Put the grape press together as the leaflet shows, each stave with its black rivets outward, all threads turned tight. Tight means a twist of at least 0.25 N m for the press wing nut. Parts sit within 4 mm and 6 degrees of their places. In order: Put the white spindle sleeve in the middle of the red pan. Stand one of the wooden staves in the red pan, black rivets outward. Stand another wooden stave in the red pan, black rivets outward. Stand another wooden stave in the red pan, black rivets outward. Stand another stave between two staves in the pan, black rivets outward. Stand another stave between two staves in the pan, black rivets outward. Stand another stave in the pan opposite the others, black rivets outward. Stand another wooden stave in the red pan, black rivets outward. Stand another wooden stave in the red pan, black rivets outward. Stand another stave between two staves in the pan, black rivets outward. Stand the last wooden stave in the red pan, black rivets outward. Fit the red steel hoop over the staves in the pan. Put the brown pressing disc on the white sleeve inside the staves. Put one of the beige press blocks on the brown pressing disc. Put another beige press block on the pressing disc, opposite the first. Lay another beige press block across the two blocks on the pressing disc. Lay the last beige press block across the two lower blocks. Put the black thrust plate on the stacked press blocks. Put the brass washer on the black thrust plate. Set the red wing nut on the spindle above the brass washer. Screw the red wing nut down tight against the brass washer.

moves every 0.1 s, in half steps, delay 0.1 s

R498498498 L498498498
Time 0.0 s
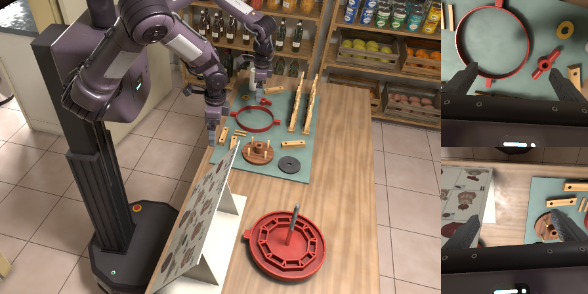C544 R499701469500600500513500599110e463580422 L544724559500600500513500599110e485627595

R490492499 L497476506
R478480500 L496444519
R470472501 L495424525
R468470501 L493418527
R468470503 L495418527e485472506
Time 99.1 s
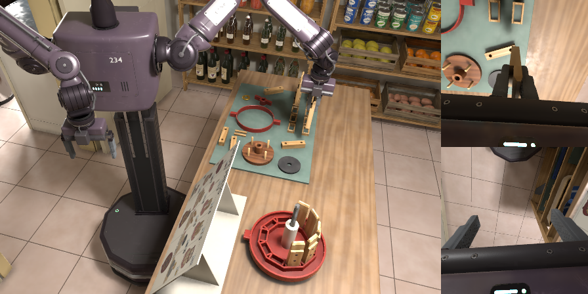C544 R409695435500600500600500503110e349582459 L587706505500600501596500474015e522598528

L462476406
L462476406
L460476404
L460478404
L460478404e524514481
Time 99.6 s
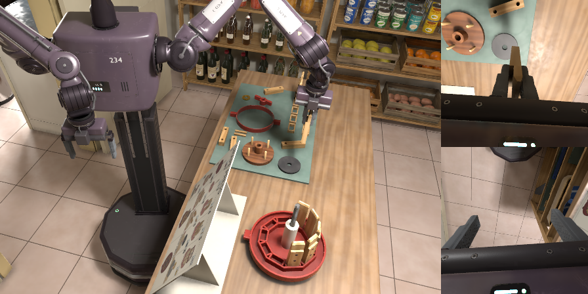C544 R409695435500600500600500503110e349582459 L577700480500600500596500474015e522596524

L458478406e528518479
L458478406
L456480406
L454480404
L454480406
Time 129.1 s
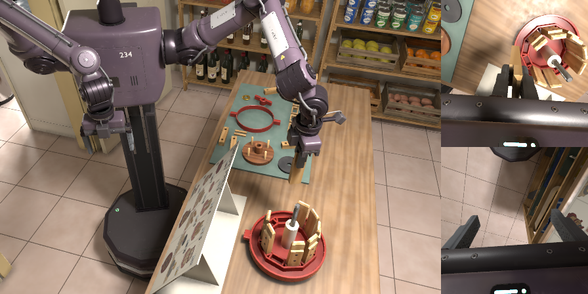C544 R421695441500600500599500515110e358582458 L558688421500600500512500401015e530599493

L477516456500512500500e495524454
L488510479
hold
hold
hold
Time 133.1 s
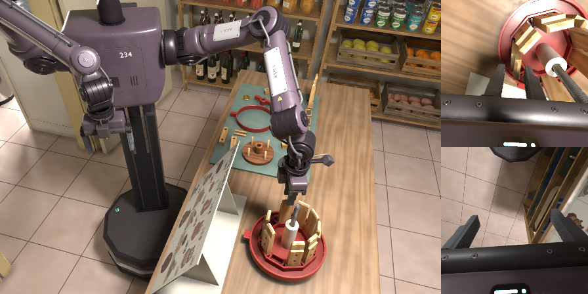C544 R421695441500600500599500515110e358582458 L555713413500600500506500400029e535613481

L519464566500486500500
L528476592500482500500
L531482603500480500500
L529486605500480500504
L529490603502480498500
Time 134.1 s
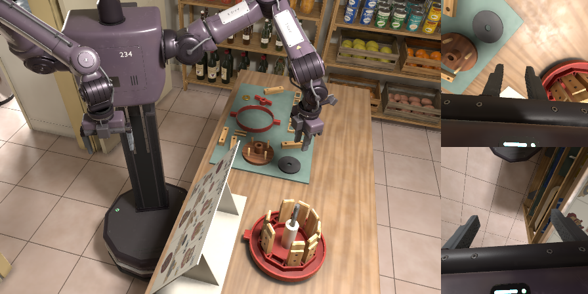C544 R421695441500600500599500515110e358582458 L570705462500600499540499408033e542612526

L532496607502478500500
L529498605502480500500
L529500603500480500500e475494549
L529498603500480500500
L531498603502480500500
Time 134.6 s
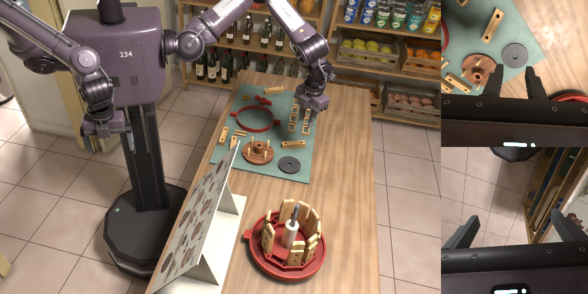C544 R421695441500600500599500515110e358582458 L579705491500600499558499419033e533607543

L531500603502480500500
L529500603500478500500
L529500603500478498500
L529502603500480498500
L531502603500480500500
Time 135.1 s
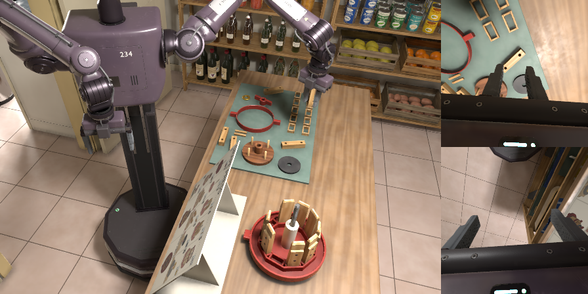C544 R421695441500600500599500515110e358582458 L588705519500600499573500432033e526605551

L531502603502480500500
L531504603502480500500
L529504603500478500500
L529506601500480498500
L529506603500480498500
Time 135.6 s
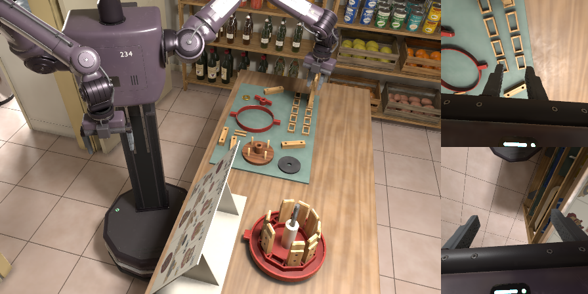C544 R421695441500600500599500515110e358582458 L597707548500600500585500448033e525607554

L529508603500478500500
L529510601502478500500
L529514599502480500500
L528518596500482498500
L523520580500484498500
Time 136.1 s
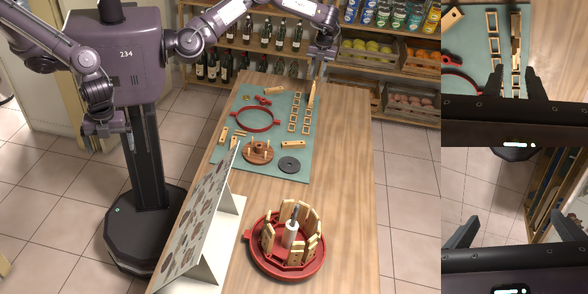C544 R421695441500600500599500515110e358582458 L607711579500600499595500467033e534620553

L514524559502486498500
L508520533502492500500
L501508514
hold
hold
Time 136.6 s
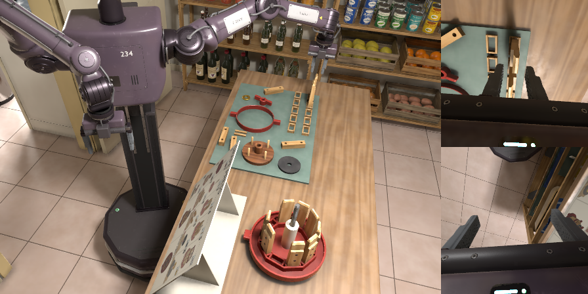C544 R421695442500600500599500515110e358582458 L610715587500600500596500473033e538628551

hold
hold
L496516502
L496534502500502498500
L496542500
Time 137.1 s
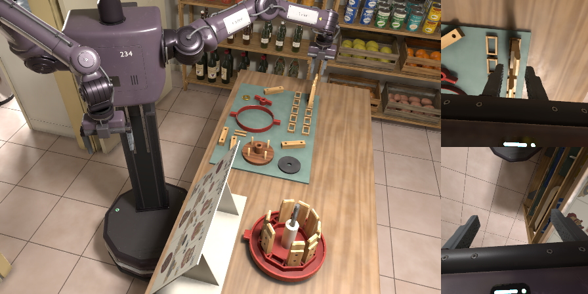C544 R421695441500600500599500515110e358582458 L609718587500600500596500473033e538629552

L496542502500502500500
L498540500
L498538498
L496530500
L496522500
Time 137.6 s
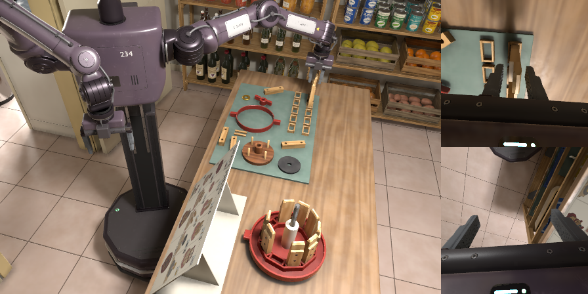C544 R421695441500600500599500515110e358582458 L609730587500600500596500472033e539636553

L496510502
hold
L496498500
L496498500500500500467
hold
hold
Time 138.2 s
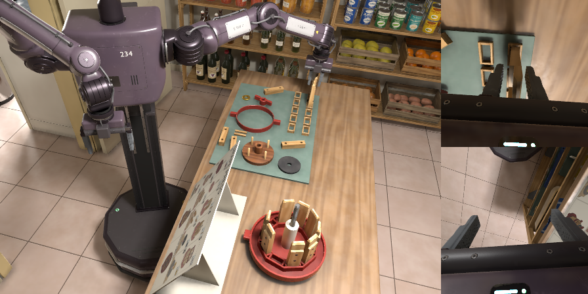C544 R421695441500600500599500515110e358582458 L609732587500600500596500472033e539638552

hold
hold
hold
hold
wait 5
L494476501
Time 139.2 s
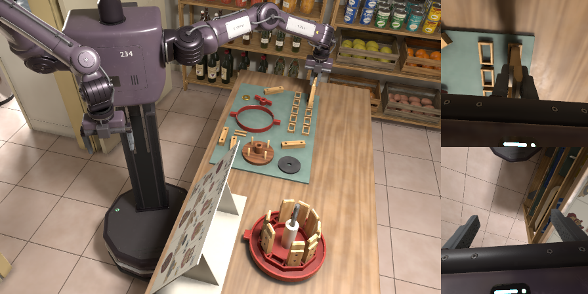C544 R421695442500600500599500515110e358582458 L609732587500600500596500472015e539638552

L498454498
L514452484500502500500
L532460462500506500500
L541470433498508500500
L539474413498508500500
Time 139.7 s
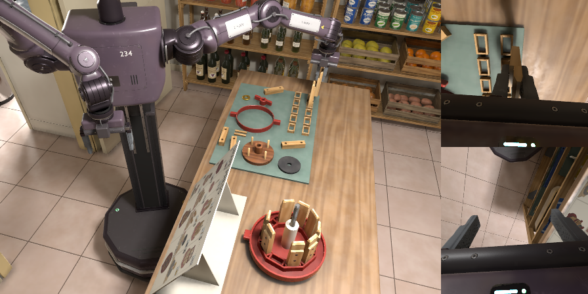C544 R421695442500600500599500515110e358582458 L615721582500600500595500469015e541634549

L524476401500508500500
L505476397500508498500
L491474396500510498500
L483474397498510500500
L479478396498508500500e495478494
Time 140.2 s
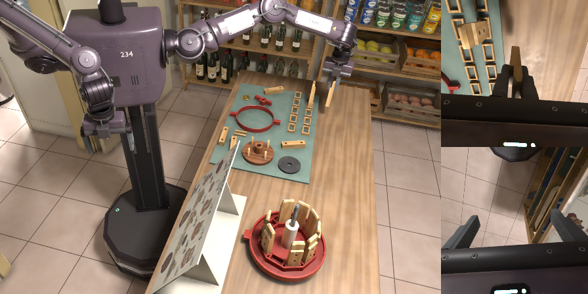C544 R421695441500600500599500515110e358582458 L619715553501600501592500461015e543626541

L473480396498508500500
L467478399498510500500
L463476401500510502500
L459478402500508502500
L456478404498508500500
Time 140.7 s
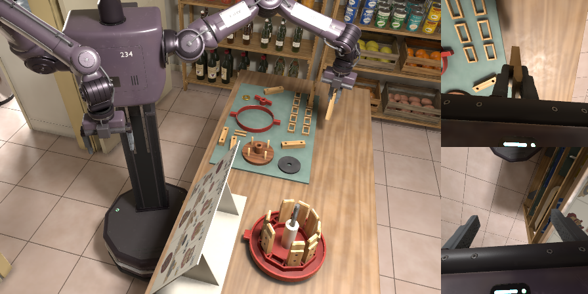C544 R421695442500600500599500515110e358582458 L611710524500600501588500453015e540619542

L454478404498510500500
L452478407498510500500e500486486
L448480407500508500500e502484480
L448480407500508500500e501482474
L446480407498510500500e503484470
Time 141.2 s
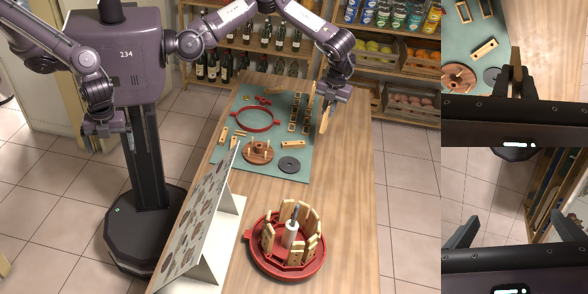C544 R421695442500600500599500515110e358582458 L597704495501600501584500445015e538613539

L444480409498510500500e502482466
L442480412500510500500e504484461
L440480412500508502500e505484455
L440480412498508502500e503482451
L440480412498510500500
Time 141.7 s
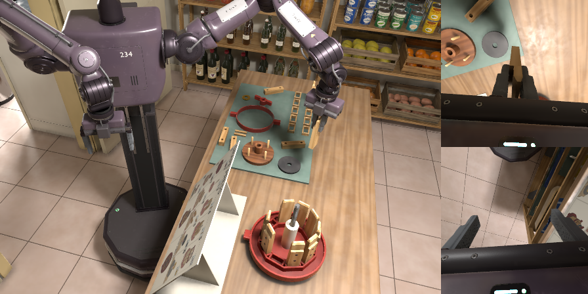C544 R421695441500600500599500515110e358582458 L583699472500600501579500439015e539609531

L440480412498510500500e502488447
L438482414500510500500e495478438
L436482414500508500500e493482434
L436482412498508500500e493488434
L438480412498510500500
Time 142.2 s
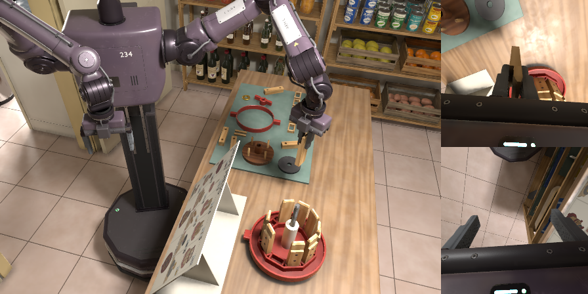C544 R421696441500600500599500515110e358582458 L567694447501600501573500432015e538604516

L438482414498510500500
L438484414498508500500
L438484414500508500500
L443486416500510500500
L447490419498510500500e476508424
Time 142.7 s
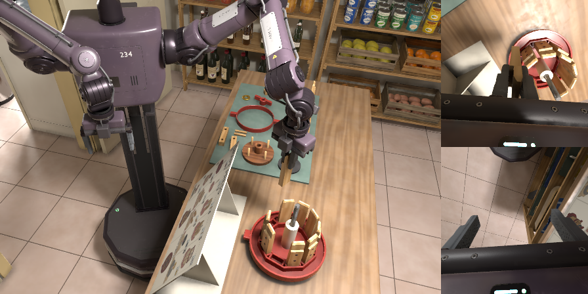C544 R421695441500600500599500515110e358582458 L550690422501600501567500426015e533600496

L465498433498506500500e487522437
L485504453498504500500
L495502476
L497498494
hold
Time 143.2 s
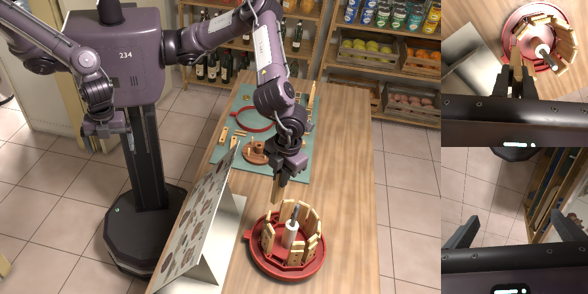C544 R421695441500600500599500515110e358582458 L544691407500600500564500423015e528603482

hold
hold
hold
L500498502
hold
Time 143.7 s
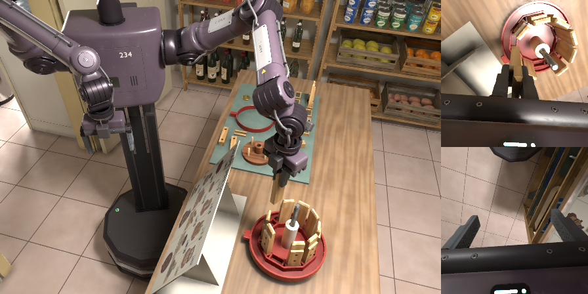C544 R421695441500600500599500515110e358582458 L544691408501600500564499423015e528603482

L498498504
hold
hold
hold
L496520502
L496546502500502502500
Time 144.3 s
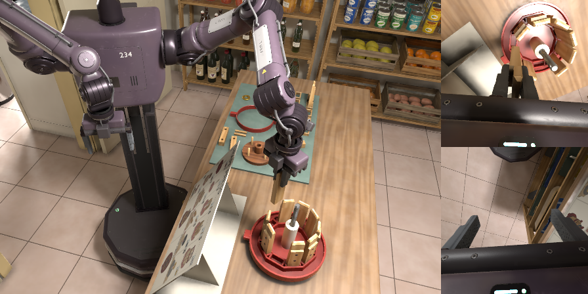C544 R421695442500600500599500515110e358582458 L545691408501600500564499423015e528603482

L496566502
L498576502500500500500
L498576502
L498570502
L496556502
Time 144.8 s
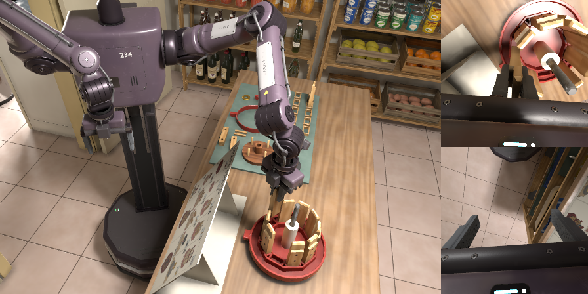C544 R421695441500600500599500515110e358582458 L544709408500600500563500422015e532610478

L496542502
L496528502
L498520502
L498514502
L498514502
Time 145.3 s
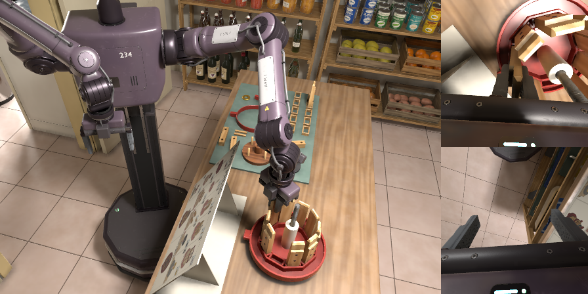C544 R421695441500600500599500515110e358582458 L544721408500600500563500422015e533616476

L498518502
L498520502
L498518502
L498512502
L498504502
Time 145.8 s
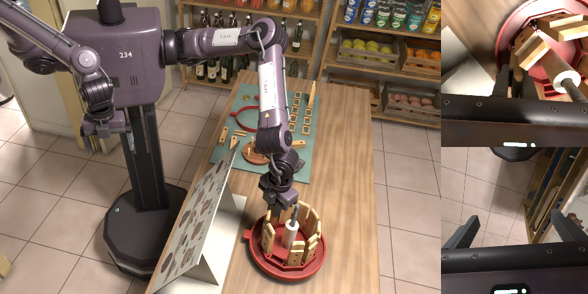C544 R421695441500600500599500515110e358582458 L544727408500600500563500422015e534618474

hold
hold
hold
L498504502500500500514
hold
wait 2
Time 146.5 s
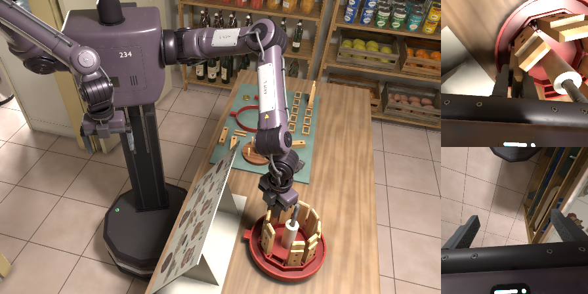C544 R421695442500600500599500515110e358582458 L544727408500600500563500422015e533619474

hold
L498496502
L496482502
L496462504
L498448502
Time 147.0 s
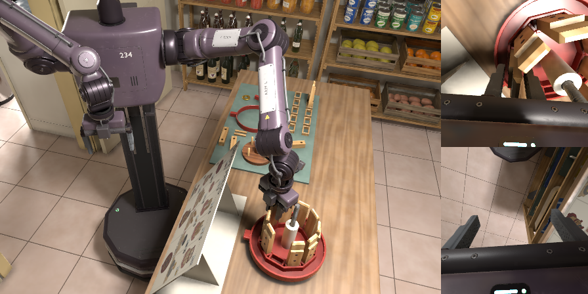C544 R421695441500600500599500515110e358582458 L544726408500600500563500422029e534618474

L498442502
L499442506
L504444516500498500500
L512452539500494500500
L524464572500492498500
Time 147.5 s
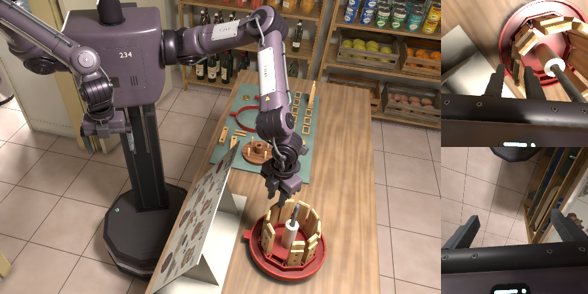C544 R421695441500600500599500515110e358582458 L545712409500600500564500423029e533611479

L532476593500490498500
L537484603500488500500
L537488605502488500504
L535490605502490500500e520514588
L535492605502490500500e507502586
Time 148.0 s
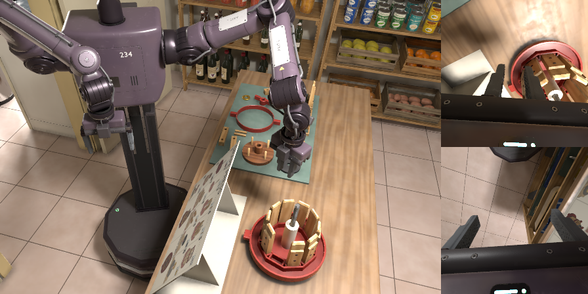C544 R421695442500600500599500515110e358582458 L554705433500600499571499429029e542612504

L535494605502488500500e495490581
L537494605502488500500e484484576
L538496607502488500500e476478573
L538496607500490498500
L538498607500490498500
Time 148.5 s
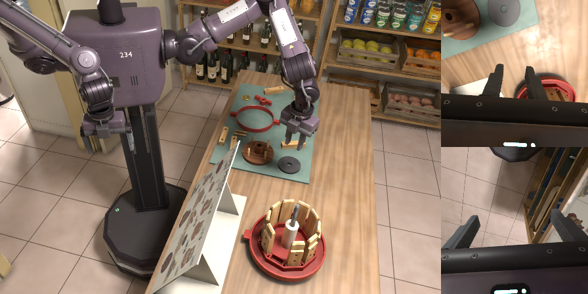C544 R421695442500600500599500515110e358582458 L564705461500600500578500437033e539609528

L536498607502488500500
L535498605502488500500
L535500603500488500500
L537500603500488500500
L537500605502490500500
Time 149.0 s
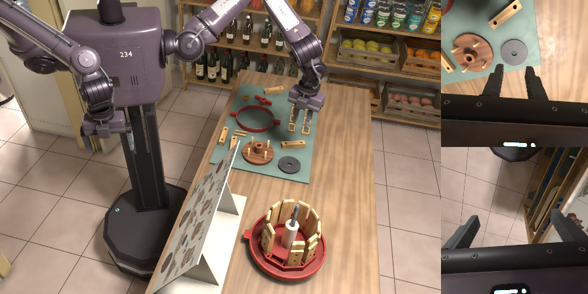C544 R421695441500600500599500515110e358582458 L575705490500600500584500446033e530603543

L535500605502490500500
L535502603500488498500
L535502603500488498500
L537502605500490500500
L537504603500490500500
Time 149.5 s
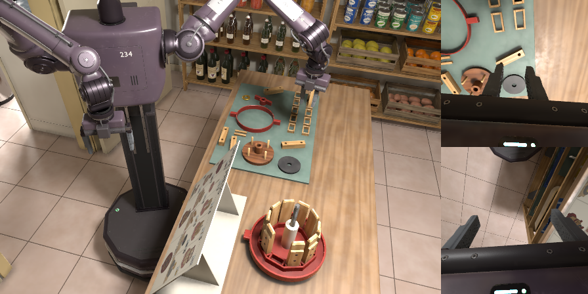C544 R421695442500600500599500515110e358582458 L586706519500600500590500456033e524602550

L537506603502488500500
L535506603502488500500
L535508603500488498500
L535510603500490498500
L533512601500490500500
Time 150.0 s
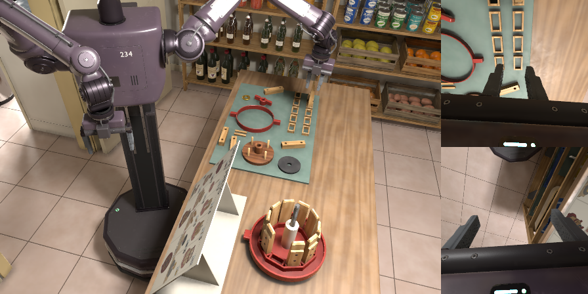C544 R421695441500600500599500515110e358582458 L598708551500600500594500466033e527606552

L532516595500490500500
L529522579502490498500
L520526558502492498500
L510520535
L501508514
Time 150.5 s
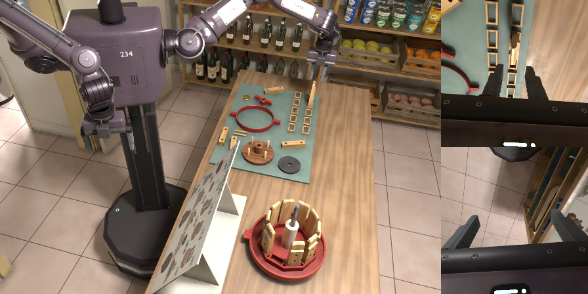C544 R421695442500600500599500515110e358582458 L605714571500600500597500474033e532615552

hold
hold
L498496502500498500500
L498498502
hold
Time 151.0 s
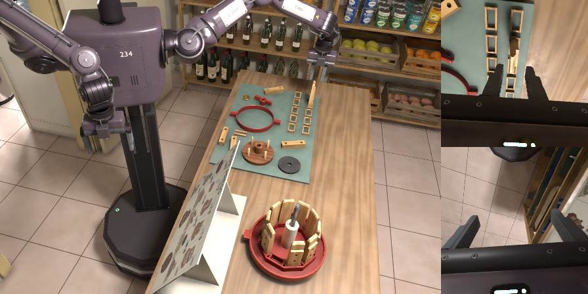C544 R421695441500600500599500515110e358582458 L606714573500600500597500475033e533617552

hold
L496516502
L496534502
L496542502
L498542502
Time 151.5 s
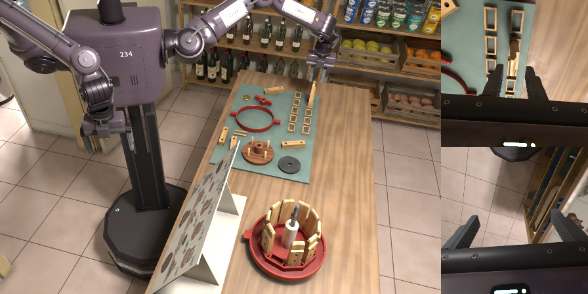C544 R421695441500600500599500515110e358582458 L606719573500600500597500475033e534619552

L498540502
L496538500
L496532500
L498522502
L498510502
